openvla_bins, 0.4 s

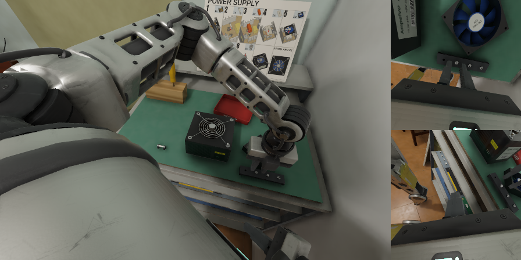R 142 259 404, -43 -11 90, 45 -88 12, 0. L 197 118 480, 0 63 78, 97 20 -16, 21. Base. Head 44 51. Camera 506, 0 -63 -78

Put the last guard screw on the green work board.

128 128 128 128 128 128 0 94 85 109 128 150 156 48 128 128 128 128 128
